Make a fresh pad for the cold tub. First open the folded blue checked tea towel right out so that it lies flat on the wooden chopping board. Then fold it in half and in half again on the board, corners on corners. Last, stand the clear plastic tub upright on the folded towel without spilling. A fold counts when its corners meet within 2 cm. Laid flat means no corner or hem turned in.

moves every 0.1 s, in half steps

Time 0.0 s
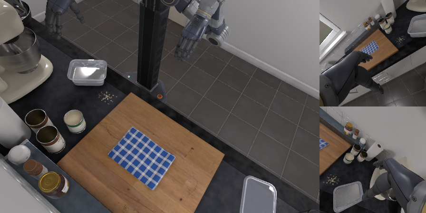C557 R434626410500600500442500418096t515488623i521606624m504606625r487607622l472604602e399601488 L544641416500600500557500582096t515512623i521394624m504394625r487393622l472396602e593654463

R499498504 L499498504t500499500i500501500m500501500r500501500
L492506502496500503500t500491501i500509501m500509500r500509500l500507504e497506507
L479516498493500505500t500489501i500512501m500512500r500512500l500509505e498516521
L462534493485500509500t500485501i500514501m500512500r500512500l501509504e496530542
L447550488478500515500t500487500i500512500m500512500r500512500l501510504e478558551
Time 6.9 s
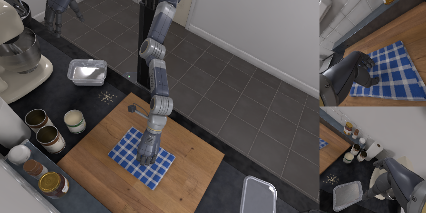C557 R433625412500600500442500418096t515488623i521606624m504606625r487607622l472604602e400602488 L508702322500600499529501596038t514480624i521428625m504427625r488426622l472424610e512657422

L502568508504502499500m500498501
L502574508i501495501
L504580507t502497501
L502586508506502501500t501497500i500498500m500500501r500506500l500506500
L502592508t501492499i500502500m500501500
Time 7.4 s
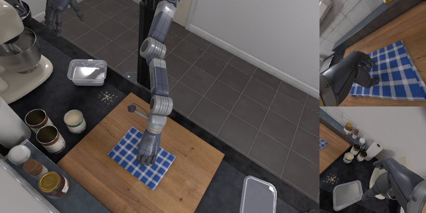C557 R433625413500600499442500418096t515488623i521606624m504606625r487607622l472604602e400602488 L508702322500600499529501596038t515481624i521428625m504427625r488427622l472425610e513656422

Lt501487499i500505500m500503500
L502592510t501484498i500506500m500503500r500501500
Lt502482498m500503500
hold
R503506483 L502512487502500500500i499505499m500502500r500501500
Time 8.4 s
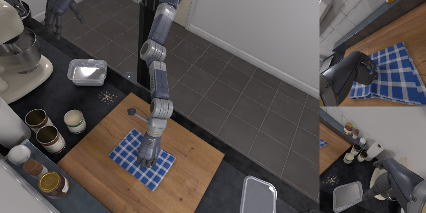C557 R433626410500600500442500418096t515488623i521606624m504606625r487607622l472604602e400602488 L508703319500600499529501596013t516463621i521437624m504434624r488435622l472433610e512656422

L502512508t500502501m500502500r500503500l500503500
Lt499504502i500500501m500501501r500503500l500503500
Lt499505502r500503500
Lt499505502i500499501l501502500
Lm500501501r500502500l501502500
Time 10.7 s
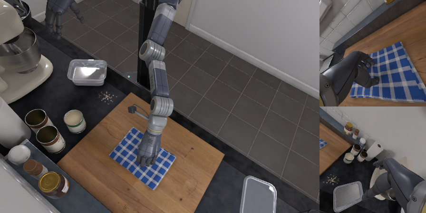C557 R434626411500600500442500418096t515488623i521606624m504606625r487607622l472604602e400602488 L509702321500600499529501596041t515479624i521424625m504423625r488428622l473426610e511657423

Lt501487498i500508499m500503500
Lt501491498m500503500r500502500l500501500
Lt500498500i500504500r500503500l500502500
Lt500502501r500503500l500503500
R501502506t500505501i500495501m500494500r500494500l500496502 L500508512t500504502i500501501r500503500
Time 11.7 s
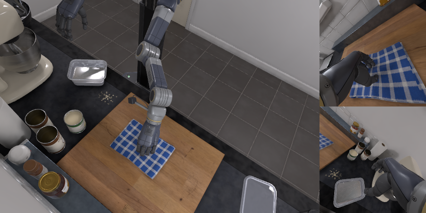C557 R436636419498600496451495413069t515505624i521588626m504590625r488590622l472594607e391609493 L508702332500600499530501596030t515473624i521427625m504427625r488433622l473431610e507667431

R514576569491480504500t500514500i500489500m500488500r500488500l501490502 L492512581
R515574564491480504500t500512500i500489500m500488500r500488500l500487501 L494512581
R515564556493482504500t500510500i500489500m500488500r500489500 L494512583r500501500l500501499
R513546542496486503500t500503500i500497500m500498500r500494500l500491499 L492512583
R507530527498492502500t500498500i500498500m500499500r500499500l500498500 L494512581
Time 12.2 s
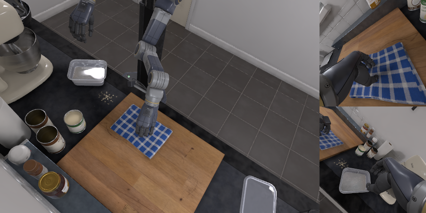C557 R439655435496599487467487407037t515520624i521573626m504574625r488572622l473576609e382620503 L505702354500600499530501595030t514473624i521428625m504428625r488434622l473432609e504679447

R503514514t500502500i500498500m500498500r500498500l500497500 L494512581
Rt501512498i500491499m500494499l500497500 L495508576
R500500502500500500500t500501500i500498500m500499500r500499500l500501500 L496494560504494499500
Rt500504499i500497499m500498499r500499500l500498500 L496482542504486501500e491506524
Rt499497501i500503500m500501500 L493476524502480502500t500501500m500501500
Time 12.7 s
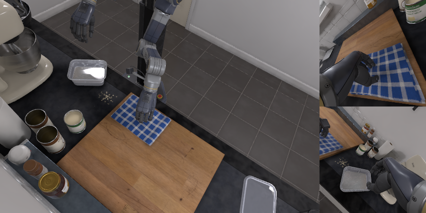C557 R439656436495599487467486406030t515524624i521568625m504571625r488571622l473574610e381621504 L504700369500600501523500597032t515475624i521430625m504428626r488434622l473432609e505686459

R500498502 L488478513500474500500t500507500i500495500m500497500r500490500l500490500
Rm500500501 L484484509500468498500
L481488508498464498500
L481492508498464498500
L481494508498466498500
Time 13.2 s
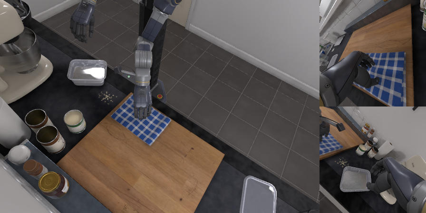C557 R439656436495599487467486406032t515523625i521570625m504570626r488570622l473573610e381621504 L499697370501600499492501600042t515482624i521425625m504425626r488424622l473422609e501686463

L481494508498466498500
L482494510498464500500
L482494510498464500500
L481494508498464498500
L481494508498464498500
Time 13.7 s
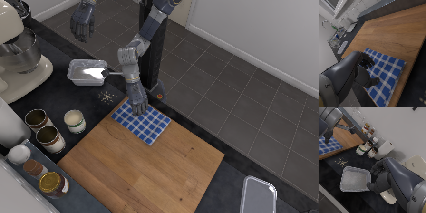C557 R439656436495599487467486406032t515523625i521570625m504570626r488570622l473573610e381621504 L494695372502600497460503591042t515482624i521425625m504425626r488424622l473422609e496684465

L482494510498464498500
L484494509498466500500
L483494507498466500500
L481492508498464498500
L481494508498464498500
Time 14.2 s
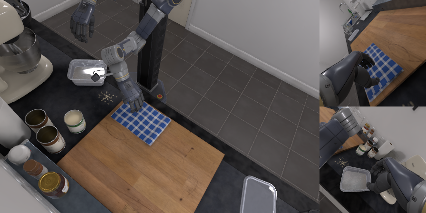C557 R439656436495599487467486406032t515523625i521570625m504570626r488570622l473573610e381621504 L489694374504600496432506573042t515482624i521425625m504425626r488424622l473422609e490680463

L483494507498466500500
L487494507500472500500
L493496505
L499498504500496500500
hold
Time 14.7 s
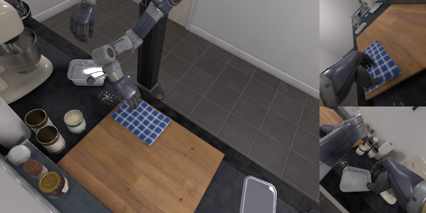C557 R439656436495599487467486406032t515523625i521570625m504570626r488570622l473573610e381621504 L486693375505600496421506561042t515482624i521425625m504425626r488424622l473422609e486676461

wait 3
L502500502
hold
hold
L503512505502498502500
L504526509503496505500
L504534511503494505500
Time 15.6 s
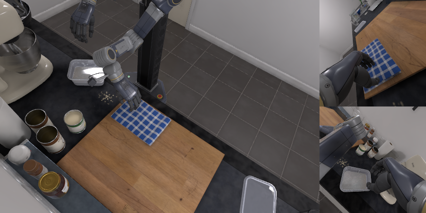C557 R439656436495599487467486406032t515523625i521570625m504570626r488570622l473573610e381621504 L487696376503600498420504560042t515482624i521425625m504425626r488424622l473422609e487677462

L504532511503494505500
L504526507
L503518504e497500505
L500510502
hold
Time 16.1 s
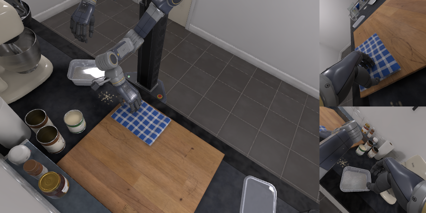C557 R439656436495599487467486406032t515523625i521570625m504570626r488570622l473573610e381621504 L487702377500600499418501558042t515482624i521425625m504424625r488424622l473422609e487678464

L500504502502500500500
hold
Lt500496500i500504500m500505500r500504500l500505500
Lt500495500r500505500l500506500
Li500504500m500505500r500505500l500506500
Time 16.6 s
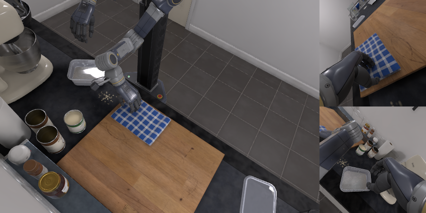C557 R439656436495599487467486406032t515523625i521570625m504570626r488570622l473573610e381621504 L487702377501600499418501557038t515480624i521427625m504427625r488427622l472426609e487678464

Lt500495500i500504500m500505500r500505500l500506500
L502504502i500504500m500505500r500505500l500505500
Lt500496500i500504500m500505500r500505500l500505500
Lt500495500i500504500m500505500r500505500l500505500
Li500504500m500506500r500505500l500504500
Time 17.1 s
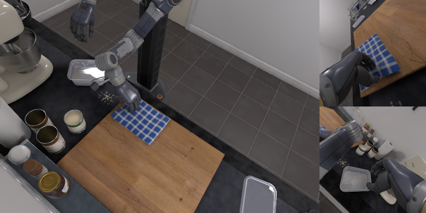C557 R439656436495599487467486406032t515523625i521570625m504570626r488570622l473573610e381621504 L487702377501600499418501558029t515476625i521431625m504432626r488434622l472434609e487678464

Lt500495500i500505500r500505500l500505500
Lt500494500i500505500m500506500r500505500l500504500
Lt500494500i500505500m500506500r500505500l500504500
Lt500493500i500505500m500506500r500505500l500504500
Lt501493499i500505500m500507499r500505500l500504500
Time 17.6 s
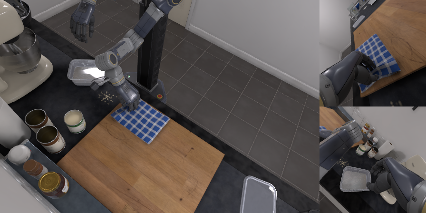C557 R439656436495599487467486406032t515523625i521570625m504570626r488570622l473573610e381621504 L487702377501600499418501558018t514471625i521438626m504439626r488442622l472440609e487678464

Lt501492499i500506500m500507499r500505500l500504500
Lt501492499i500506500m500507499r500505500l500504500
Li500506500m500506500r500505500l500504500
Lt500498500i500507500m500506500r500505500l501504500
Lt500499499i500507499m500506499r500505500l501505500
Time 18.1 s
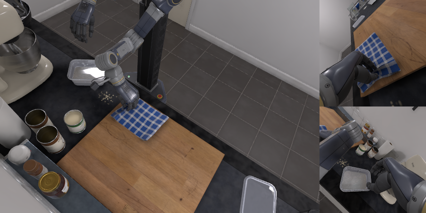C557 R439656436495599487467486406032t515523625i521570625m504570626r488570622l473573610e381621504 L487702377501600499418501558008t515468625i521444626m504446626r488448622l472446609e487678464

Li500508498m500507499l500505500
Lt501490498i500505498m500502499
Lt502482495i499508497m501503498l500502500
Lt503474492i499511496m501504497
Lt503475491i499512495m501505497
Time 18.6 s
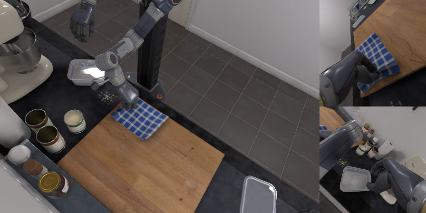C557 R439656436495599487467486406032t515523625i521570625m504570626r488570622l473573610e381621504 L487702377500600499418501558002t515466625i521448626m504449625r488453622l472451609e487678464

hold
Lm500506497
hold
hold
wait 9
L506490499
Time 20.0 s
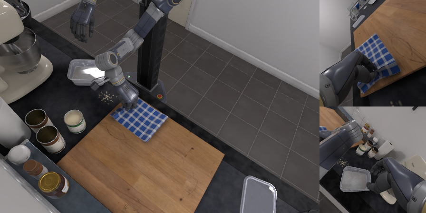C557 R439656436495599487467486406032t515523625i521570625m504570626r488570622l473573610e381621504 L487702377500600499418501557000t515463624i522448626m504449625r488453622l472451609e487678464

L511472496
L515454491
L517442493
L515446493
L511462496
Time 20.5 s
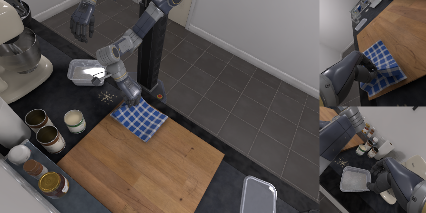C557 R439656436495599487467486406032t515523625i521570625m504570626r488570622l473573610e381621504 L490692375501600500418501558000t515462624i522448626m504449625r488453622l472451609e485675459

L506480499
hold
hold
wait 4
L502498500
L503494495
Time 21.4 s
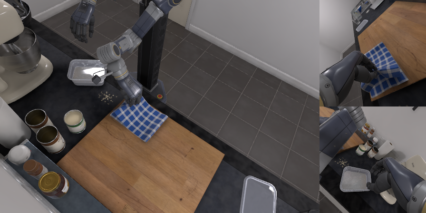C557 R439656436495599487467486406032t515523625i521570625m504570626r488570622l473573610e381621504 L491688374501600500418501557000t515462624i522448626m504449625r488453622l472451609e484674458

L504488489e505494483
L504480481e511492471
L509472472500502500500e516488460
L513466465e524486448
L520462459500504502500e533484440
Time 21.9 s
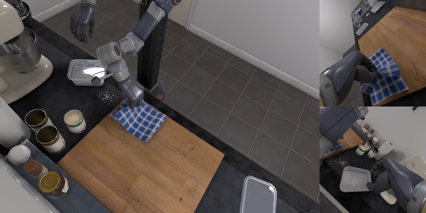C557 R439656436495599487467486406032t515523625i521570625m504570626r488570622l473573610e381621504 L493682367501600500419501558000t515462624i522448626m504449625r488453622l472451609e488671449

L528458456e540480437
L536456454498504500500e552478434
L544456456498504500500e562478434
L553460459500506502500e573480438
L560468463e581482445
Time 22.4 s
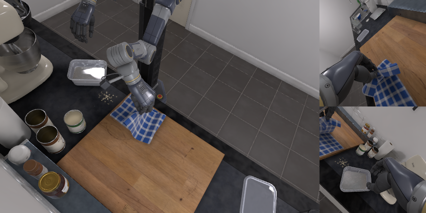C557 R439656436495599487467486406032t515523625i521570625m504570626r488570622l473573610e381621504 L504671354500600500422500562000t515462624i522448626m504449625r488453622l472451609e503666432

L566476472500504500500e585486456
L567484480e585490469
L567492489e584494479
L564500495500502502500e579496488
L559504500e569500496
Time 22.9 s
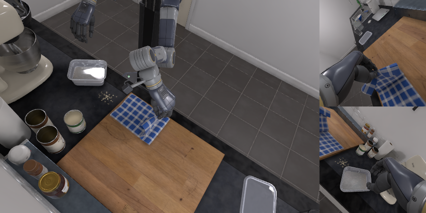C557 R440656436495599487467486406032t515523625i521570625m504570626r488570622l473573610e381621504 L522669349500600500423500564000t515462624i522448626m504449625r488453622l472451609e526663424

L550506504e558502503
L540506506e546502503
L528504507e531500504
L515502505e517500503
hold
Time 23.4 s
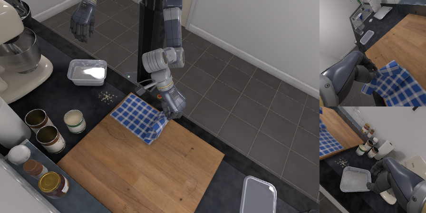C557 R440656436495599487467486406032t515523625i521570625m504570626r488570622l473573610e381621504 L531671350500600501423499564000t515462624i522448626m504449625r488453622l472451609e537664425

L501498504
hold
hold
hold
hold
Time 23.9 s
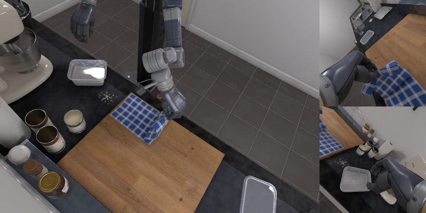C557 R440656436495599487467486406032t515523625i521570625m504570626r488570622l473573610e381621504 L531671350500600500423499564000t515462624i522448626m504449625r488453622l472451609e538664425

L499496504
hold
hold
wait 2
R513506493 L511500494t502481493
R530516478502502500500e522498467 L525502481t502482493i498512495
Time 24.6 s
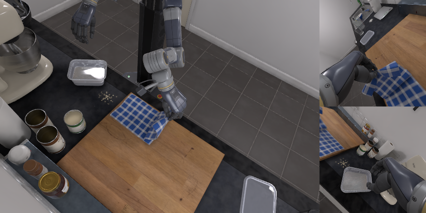C557 R440656435495599487467486406032t515523625i521570625m504570626r488570622l473573610e382621503 L531670350500600500423500564000t515462624i522448626m504449625r488453622l472451609e538664425

R551526459504504499500e542504445 L542508465
R567534446504504497500e560510433 L552516455498502498500t502483494m501505498
R576540440505506497500e570512431 L558528452
R575540438505506497500 L558536452
R575540438504506497500 L553542457498502500500
